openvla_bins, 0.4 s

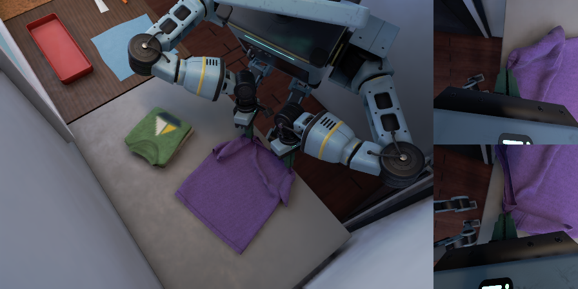R 116 -37 1150, 15 69 71, -43 69 -58, 3. L 243 64 1106, 14 68 71, -87 43 -24, 2. Base. Camera 1827, 2 -43 -90

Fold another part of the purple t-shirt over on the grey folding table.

128 127 128 131 142 143 6 134 125 131 126 111 106 7 128 128 128
